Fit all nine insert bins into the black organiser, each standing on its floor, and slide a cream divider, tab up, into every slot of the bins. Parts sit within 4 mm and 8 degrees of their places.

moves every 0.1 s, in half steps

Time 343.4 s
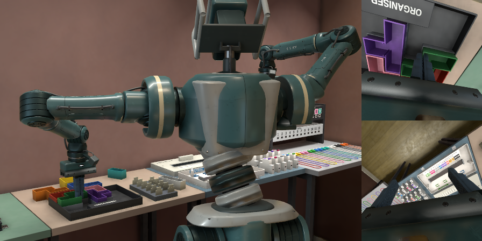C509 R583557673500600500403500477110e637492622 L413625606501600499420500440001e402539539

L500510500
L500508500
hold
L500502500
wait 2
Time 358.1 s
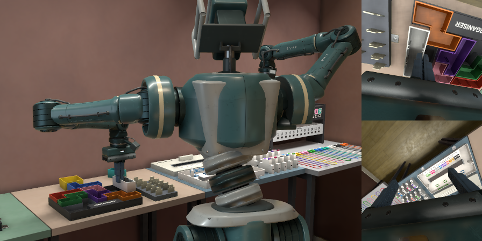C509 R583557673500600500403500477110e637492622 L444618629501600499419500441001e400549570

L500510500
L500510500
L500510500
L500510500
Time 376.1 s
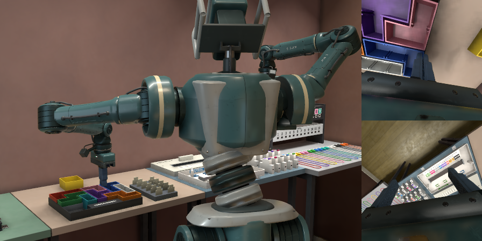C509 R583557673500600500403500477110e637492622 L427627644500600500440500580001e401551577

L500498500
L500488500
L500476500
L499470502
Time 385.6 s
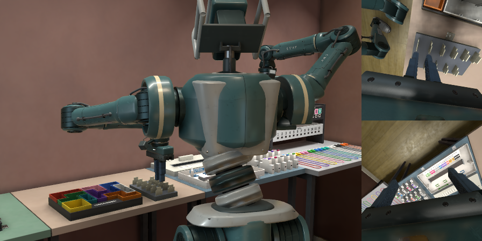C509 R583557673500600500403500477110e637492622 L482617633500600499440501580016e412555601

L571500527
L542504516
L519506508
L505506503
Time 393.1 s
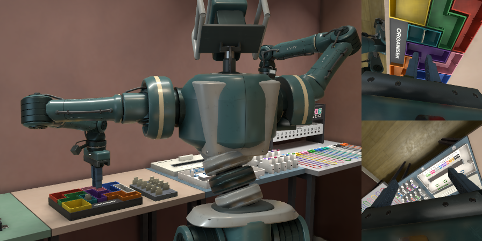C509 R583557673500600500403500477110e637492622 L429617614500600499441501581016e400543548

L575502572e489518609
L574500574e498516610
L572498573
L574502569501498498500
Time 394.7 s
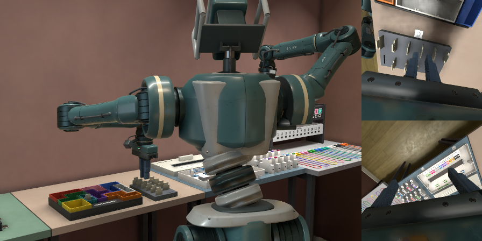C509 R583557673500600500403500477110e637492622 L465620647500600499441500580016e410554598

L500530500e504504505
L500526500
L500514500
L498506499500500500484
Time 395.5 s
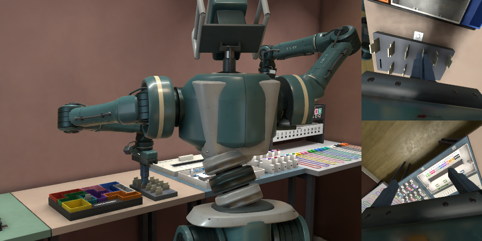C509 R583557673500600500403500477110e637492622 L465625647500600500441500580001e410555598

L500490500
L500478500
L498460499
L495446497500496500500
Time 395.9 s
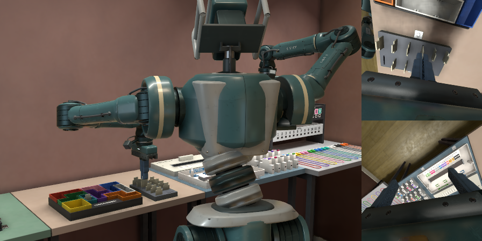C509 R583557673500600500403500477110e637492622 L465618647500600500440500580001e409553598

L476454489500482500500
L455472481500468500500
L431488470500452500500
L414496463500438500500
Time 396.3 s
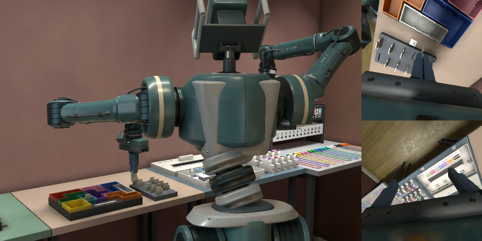C509 R583557673500600500403500477110e637492622 L453613642500600500420500560001e405550589

L406500461500432500500
L403500459500432500500
L403502459498430499500
L405500460498430499500
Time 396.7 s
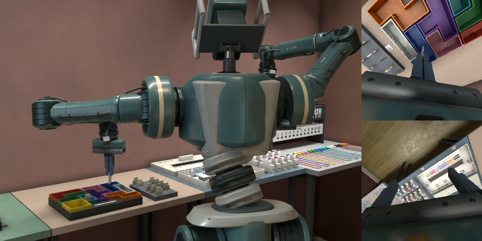C509 R583557673500600500403500477110e637492622 L432613634501600499401501511001e399547569

L405500460499432502500
L404500457499432502500
L406500458500434500500
L412500462500438500500
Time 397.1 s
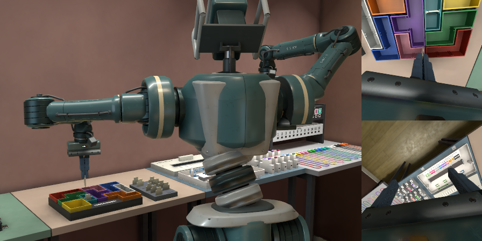C509 R583557673500600500403500477110e637492622 L411613625501600499408500460001e399544554

L431500470499450502500
L452502478499466502500
L473508490500482500500
L491512496500494500500
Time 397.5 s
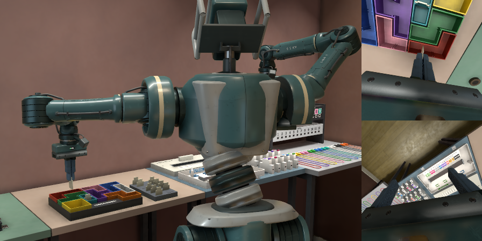C509 R583557673500600500403500477110e637492622 L402614622501600499419500441001e400543549

L500508500
hold
hold
hold
L500504500
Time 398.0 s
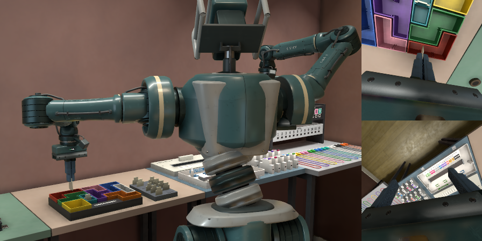C509 R583557673500600500403500477110e637492622 L402615622500600499419500441001e400543549

L500506500
L500510500
L502512501
L502510501
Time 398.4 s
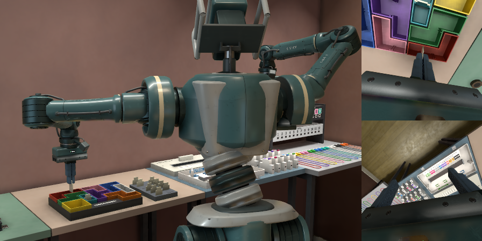C509 R583557673500600500403500477110e637492622 L403617622500600499419500441001e400543549

L500508500
hold
hold
hold
L500516500
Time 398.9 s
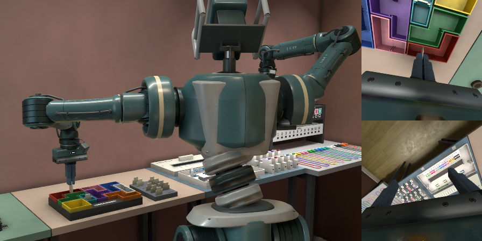C509 R583557673500600500403500477110e637492622 L402618622500600499419500441001e400543550

L500530500
L500534500
L498528499
L500520500
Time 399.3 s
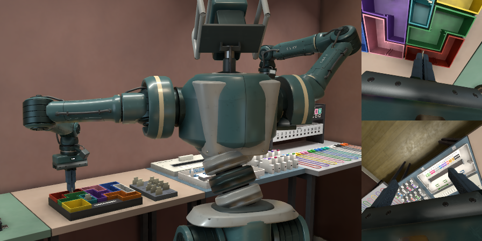C509 R583557673500600500403500477110e637492622 L402624622501600499419500441001e399544551

L500512500
L499506502
L499502502
hold
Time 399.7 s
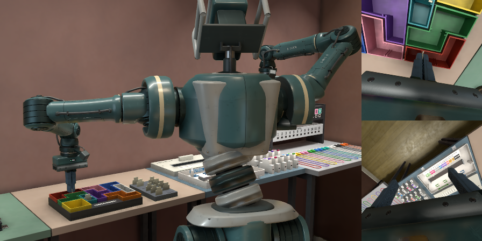C509 R583557673500600500403500477110e637492622 L402624622500600499419500441001e399545551

hold
L500502500500500500515
L500498500
L500488500
L500476500
L502468501500502500500
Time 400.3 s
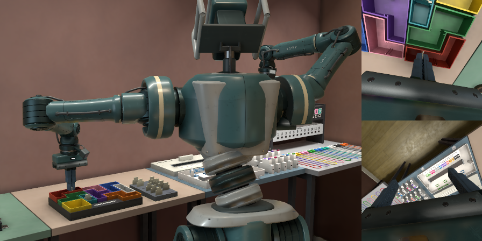C509 R583557673500600500403500477110e637492622 L402622622500600499419500441001e399544551

L507468504500506500500
L524478518500520500500
L544492535500538500500
L566500552500556500500e493508555
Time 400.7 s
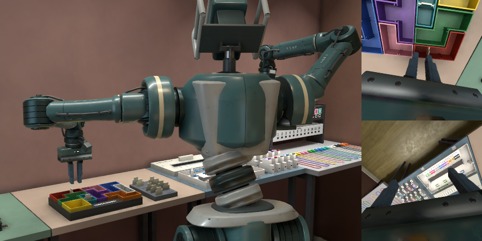C509 R583557673500600500403500477110e637492622 L408617626500600499411500454016e399545553

L581500562500568500500e497510574
L590500568500576500500e501512584
L591502566500576500500
L589500569500576500500
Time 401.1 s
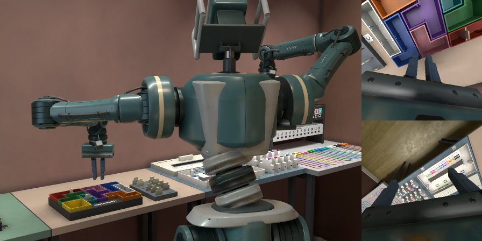C509 R583557673500600500403500477110e637492622 L426617639500600499400500508016e400547571

L589500569500576500500
L590500568501576498500
L589500565501574498500
L577500557500566500500
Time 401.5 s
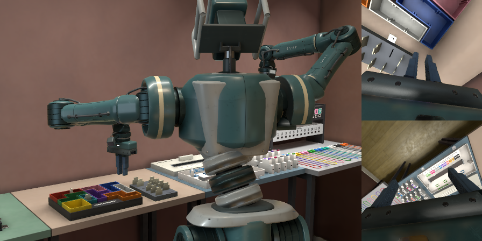C509 R583557673500600500403500477110e637492622 L446617653500600499421500561016e406551591

L562500547500554500500
L540502531501534498500
L517506514503514499500e511498519
L505506503502504501500
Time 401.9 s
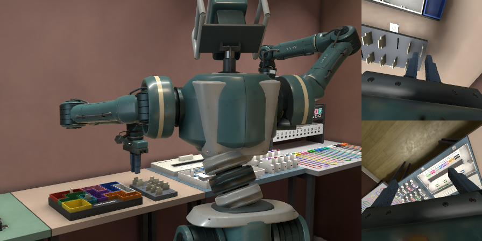C509 R583557673500600500403500477110e637492622 L456618660500600499440500580016e411552601

hold
hold
hold
L500514500
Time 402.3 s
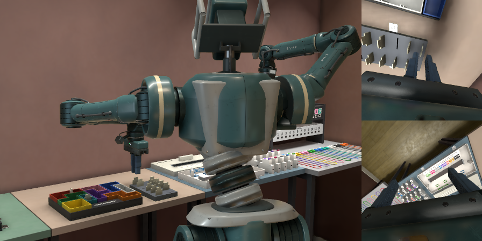C509 R583557673500600500403500477110e637492622 L456618661499600500441500580016e411551601

L500528500498500499500
L500532500
L500526500
L500514500
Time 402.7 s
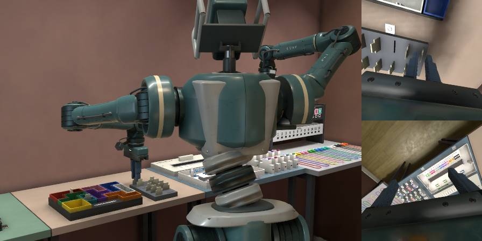C509 R583557673500600500403500477110e637492622 L456625660500600499441501581016e412554602

L500506500
hold
L500500500
L500498500500500500484
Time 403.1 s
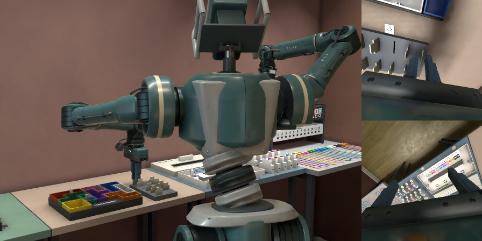C509 R583557673500600500403500477110e637492622 L456625660500600499441501581016e412554602

hold
hold
hold
hold
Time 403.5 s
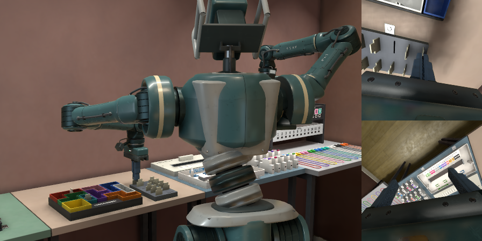C509 R583557673500600500403500477110e637492622 L456625660500600499441501581001e412554602

L500492500
L500480500
L498460499
L494446494
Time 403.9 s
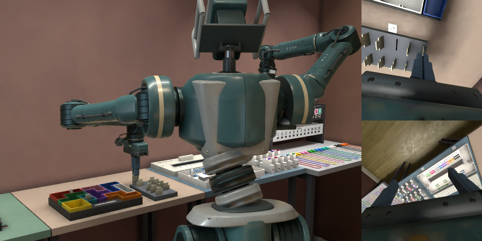C509 R583557673500600500403500477110e637492622 L455618660500600499441500581001e411553601

L483454482
L467470467
L448488447
L434496436501500498500
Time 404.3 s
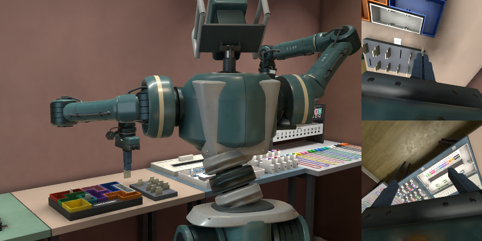C509 R583557673500600500403500477110e637492622 L447613652500600499441500581001e406549592

L430500431e467486407
L434500433500498500500e476482415
L448500447
L463502462
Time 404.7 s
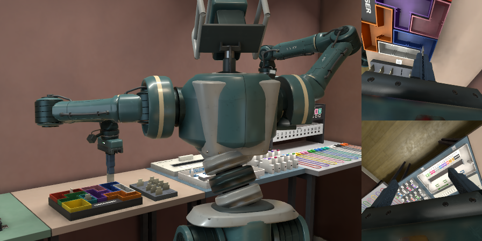C509 R583557673500600500403500477110e637492622 L434613639500600500440500580001e400546574

L480508480
L493512493
L500510500
hold
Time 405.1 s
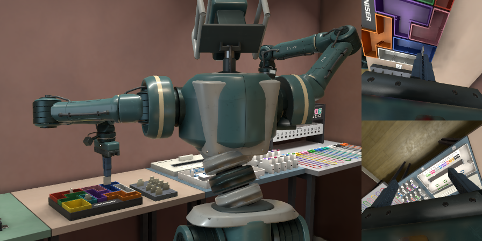C509 R583557673500600500403500477110e637492622 L432615637501600500440501580001e400546571

L500500500
hold
L500500500
L500502500
L500506500
L500510500499500502500
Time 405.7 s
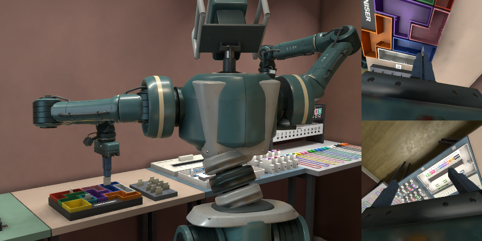C509 R583557673500600500403500477110e637492622 L432615637500600500440501580001e400547571

L500510500
L500510500
L500508500
hold
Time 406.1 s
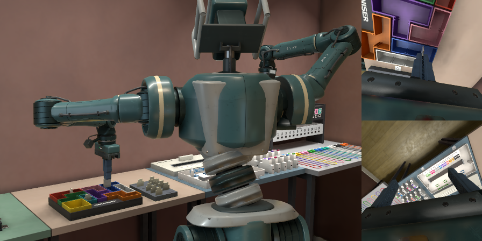C509 R583557673500600500403500477110e637492622 L432617637500600499440500580001e400547572

L500502500
hold
hold
L500516500
L500530500
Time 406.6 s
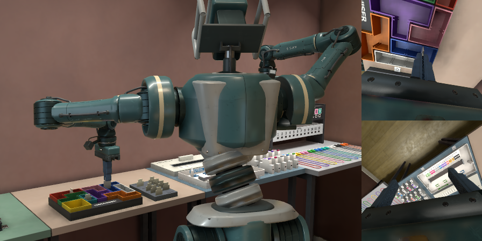C509 R583557673500600500403500477110e637492622 L432620637500600499440500580001e400548572

L500534500
L500528500
L500520500
L500512500
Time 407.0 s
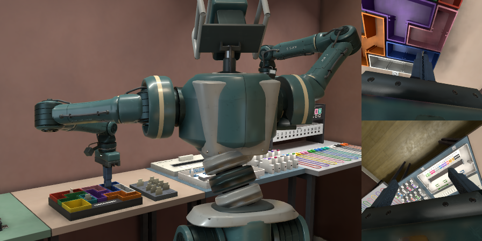C509 R583557673500600500403500477110e637492622 L432624637500600499440500580001e400549573

L500506500
L500504500
L500502500
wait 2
L500502500500500500515
L500498500
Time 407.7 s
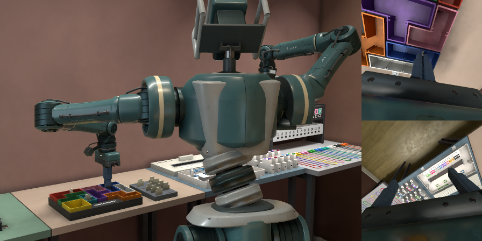C509 R583557673500600500403500477110e637492622 L432624637500600499440501580003e400549573

L500490500
L500480500
L502470501
L503466502
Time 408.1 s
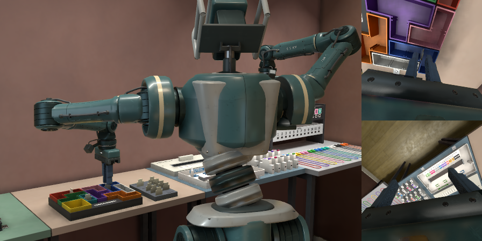C509 R583557673500600500403500477110e637492622 L432620637500600499440500580016e400548572

L515476510
L530490520
L555498533
L572500544e517504573
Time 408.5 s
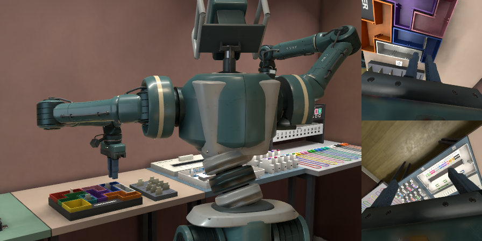C509 R583557673500600500403500477110e637492622 L439617641500600499440500580016e401549578

L582502550500502500500
L582500550
L571500541
L553500532
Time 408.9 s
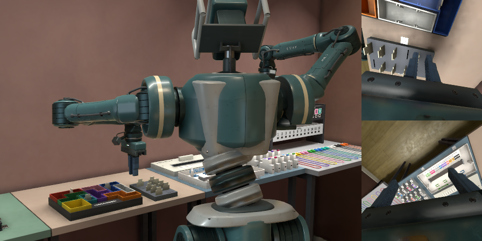C509 R583557673500600500403500477110e637492622 L456617651499600499441500580016e408551595

L530504520
L513508509
hold
hold
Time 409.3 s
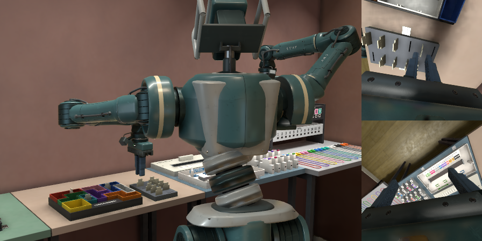C509 R583557673500600500403500477110e637492622 L460618654499600499441500580016e410552600

L500500500
hold
L500502500
L500514500
L500526500
L500530500501502498500
